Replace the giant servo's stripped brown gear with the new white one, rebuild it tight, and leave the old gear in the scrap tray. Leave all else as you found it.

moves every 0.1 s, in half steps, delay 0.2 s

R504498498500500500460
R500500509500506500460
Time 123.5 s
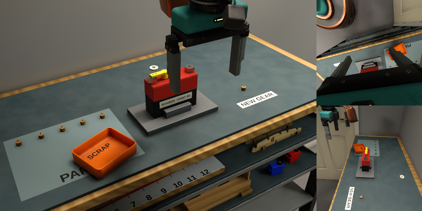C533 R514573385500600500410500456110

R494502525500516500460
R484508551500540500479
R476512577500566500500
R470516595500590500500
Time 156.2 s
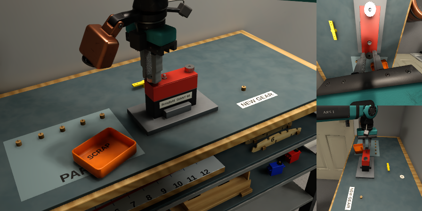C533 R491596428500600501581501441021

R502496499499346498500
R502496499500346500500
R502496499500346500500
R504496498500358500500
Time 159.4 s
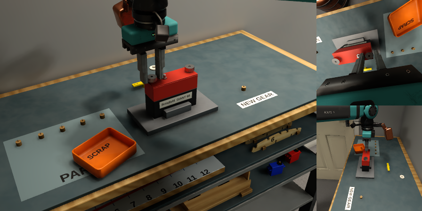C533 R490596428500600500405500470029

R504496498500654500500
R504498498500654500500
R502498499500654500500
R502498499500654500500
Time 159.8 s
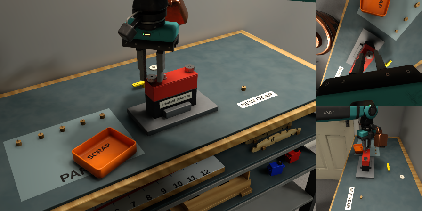C533 R491596428500600500412500548029

R502496499500598500500
R502496499500512500500
R502496499500428500487
R503496501500376500500
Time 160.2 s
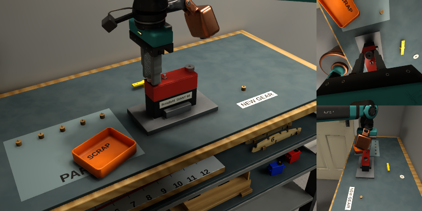C533 R490596428500600500454500589029

R504496500500354500500
R504496500500348500500
R502496499500346500500
R502496499500346500500
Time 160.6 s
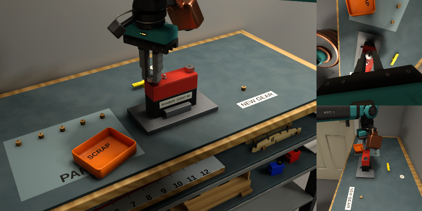C533 R490596428500600500409500541020

R502496499501344502500
R502494499501344502500
R502494499501344502500
R502494499501346502500
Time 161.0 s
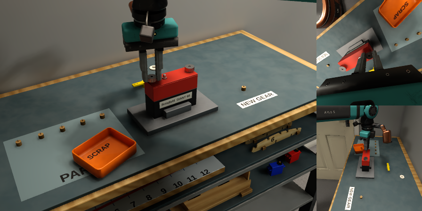C533 R491596428501600500407500462020

R502494499501346502500
R502494499500346500500
R502494499500346500500
R502494499500346500500
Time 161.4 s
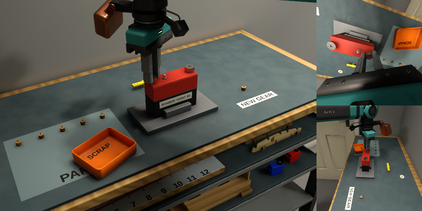C533 R491596428500600500463501407020

R502494499498346501500
R502494499498346501500
R502492499498344501500
R502492499498344501500
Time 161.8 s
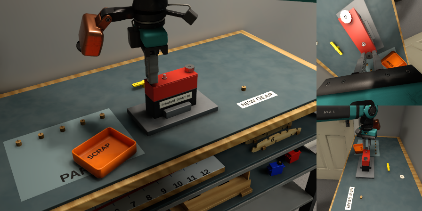C533 R491596428500600501542500409020

R502492499500344500500
R502492499500346500500
R502492499500346500500
R502492499499346498500
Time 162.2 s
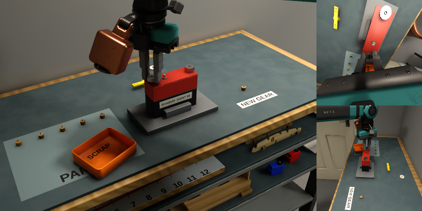C533 R491596428500600501595500468020

R502492499499346498500
R504492498500346500500
R504494498500358500500
R504496498500398500500
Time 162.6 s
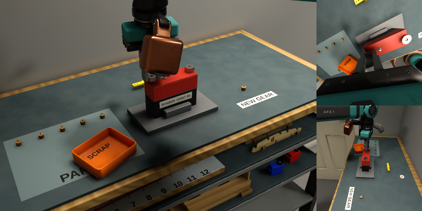C533 R490595428500600500589500546020

hold
R502498499
R502498499
hold
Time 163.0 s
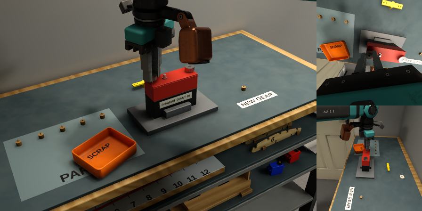C533 R491595428500600500561500580020

hold
R505480496
R507466486500506500500
R516458458500536500500
R524462428500572500500
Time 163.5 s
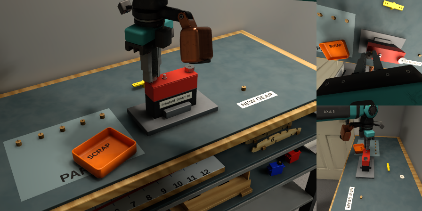C533 R491595428500600500560500580020

R531476409500606500500
R531488405500626500500
R530504412500638500500
R527518420500642500500
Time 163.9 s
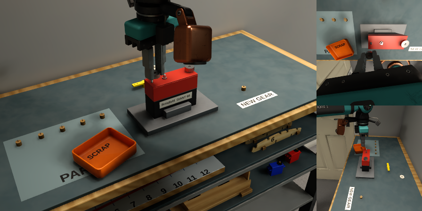C533 R494590418500600501584499554020

R524536432499646503500
R520552443499648503500
R516574458499652503500
R511596471500654500500
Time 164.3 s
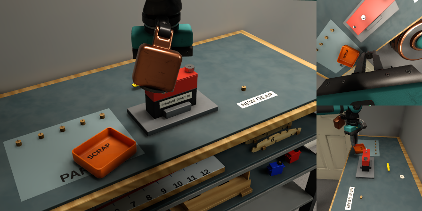C533 R497593406501600500598499483020

R509612485500632500500
R506620493501590502500
R505610498501548502500
R504586498501520502500
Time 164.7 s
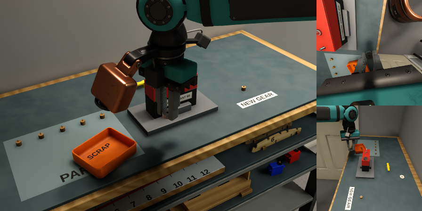C533 R498608402501600500559499420020

R504558498
R502534499
hold
R502506499
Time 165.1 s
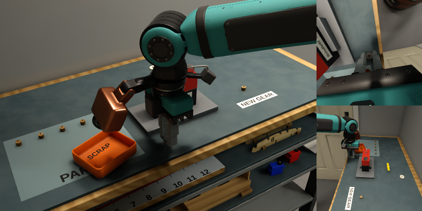C533 R499621402500600500548500412020

R502500499500500500514
hold
hold
hold
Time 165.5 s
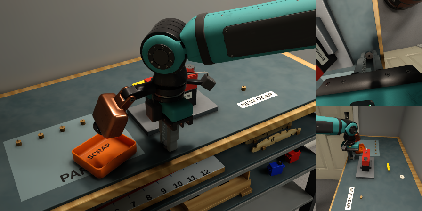C533 R499623402500600500548500412031

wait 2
R504482498
R504462498
R504430498
R503402501500502500500
R505384506500510500500
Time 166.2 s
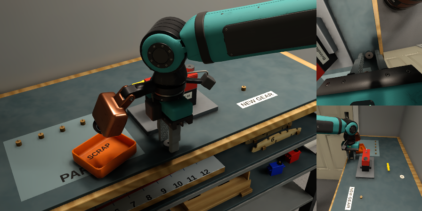C533 R499620402500600500548500412034

R507378516500526500495
R512394527500564500500
R516414535500602500500
R518440540500632500500
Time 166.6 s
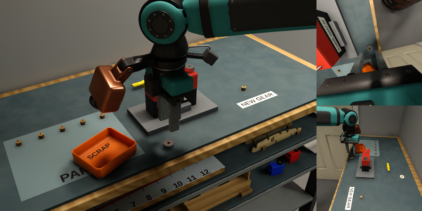C533 R499604403500600500541500409028

R519456542502648499500
R520470544502654499500
R521478546502656499500
R520484544503654501500
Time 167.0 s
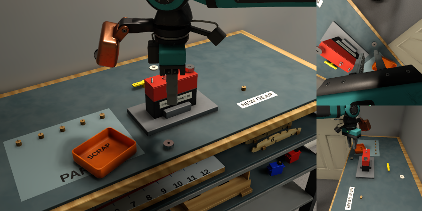C533 R501595409500600500477500403029

R520488544503654501500
R519492542502654499500
R519496542500656500500
R517498543500656500500
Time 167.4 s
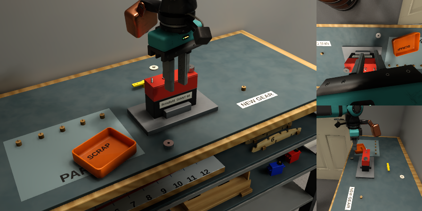C533 R504593416500600500414500450029

R519498542500656500500
R519496542500654500500
R520496544500654500500
R521496546500654500500
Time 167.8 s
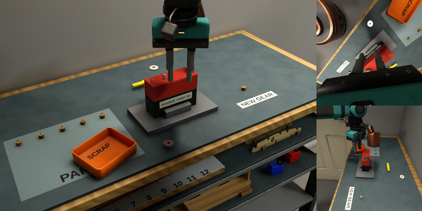C533 R506593422500600500404500528029

R520498548500654500500
R521498552500656500500
R523498555499652498500
R525496555499638498500
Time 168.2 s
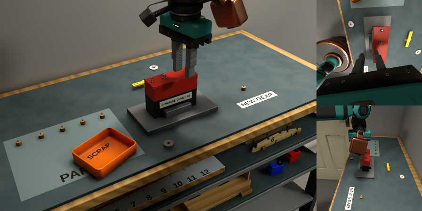C533 R509592429499600500454500589029

R523496551500616500500
R517496538500578500500
R512496526500544500500
hold
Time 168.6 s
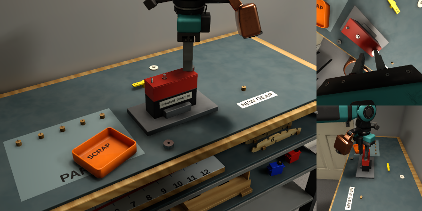C533 R512593437500600500523500597029

R504498505
hold
hold
hold
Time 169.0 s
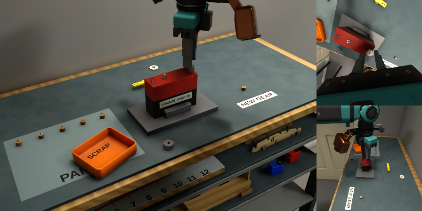C533 R513593440500600500536500593029

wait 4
R502506499
R504516498
R504522500
R504522500
R503516501
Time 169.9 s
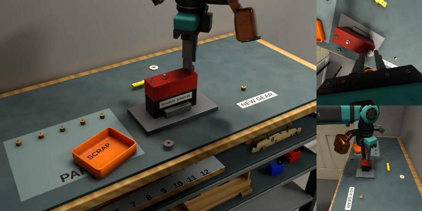C533 R513595440500600500535500594029

R502510499
hold
hold
hold
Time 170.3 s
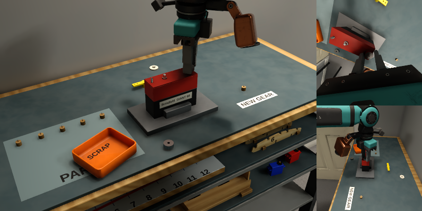C533 R513597440500600500535500594029

R502496499500500500471
hold
hold
hold
hold
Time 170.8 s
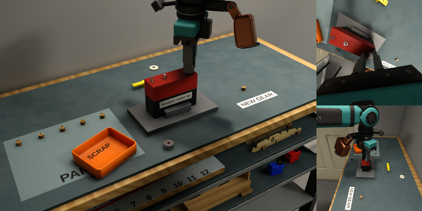C533 R513597440500600500535500594020

hold
R502498499500480500500
R502498499501456502500
R502498499501416502500
R502498499501384502500
R502498499500360500500
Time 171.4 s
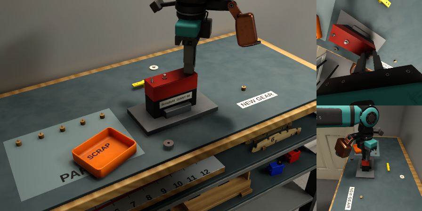C533 R513597440500600500519500598020

R502498499500350500500
R502498499500346500500
R502498499500346500500
R502498499500346500500
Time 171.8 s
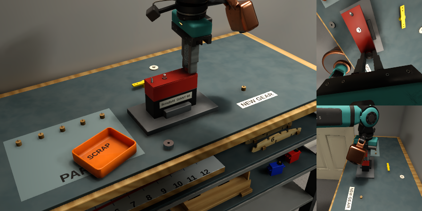C533 R513597440500600500447500585020

R502498499501344502500
R502496499501344502500
R502496499501344502500
R502496499501344502500
